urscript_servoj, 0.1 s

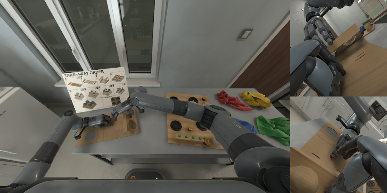R joints 53 25 -67 96 81 -53 -34, 448 144 82, -2 10 -99, -20 97 10, 84, tips 17 -1 125, 28 99 125, 6 99 125, -17 99 121. L joints -5 39 -1 88 117 -78 -94, 431 243 12, 14 -63 -76, -18 74 -65, 0, tips 23 -44 81, 24 -48 124, 6 -44 75, -13 -40 67. Torso joints 741. Base. Head 0 49. Camera 125 -1 654, 66 0 -75, 0 -100 0
servoj([0.9238, 0.4361, -1.1621, 1.6708, 1.4053, -0.9335, -0.5969]) # right
rq_move(32) # right
set_thumb([0.017, -0.001, 0.125]) # right
set_index([0.028, 0.099, 0.125]) # right
set_middle([0.006, 0.099, 0.125]) # right
set_ring([-0.017, 0.099, 0.121]) # right
servoj([-0.0821, 0.6725, -0.0155, 1.5273, 2.0429, -1.3585, -1.6423]) # left
rq_move(255) # left
set_thumb([0.023, -0.044, 0.081]) # left
set_index([0.024, -0.048, 0.124]) # left
set_middle([0.006, -0.044, 0.075]) # left
set_ring([-0.013, -0.040, 0.067]) # left
set_torso([0.741])
set_base([0.000, 0.000, 0.0000])
set_head([0.0008, 0.8493])

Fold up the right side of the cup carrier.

servoj([0.8748, 0.4271, -1.1237, 1.6429, 1.4747, -0.8877, -0.6979]) # right
rq_move(31) # right
set_thumb([0.017, -0.002, 0.125]) # right
servoj([-0.0737, 0.6636, -0.0268, 1.4983, 2.0285, -1.3582, -1.6586]) # left
set_thumb([0.023, -0.045, 0.081]) # left
set_index([0.022, -0.034, 0.118]) # left
set_torso([0.740])
set_base([0.000, 0.000, 0.0003])
set_head([-0.0006, 0.8497])
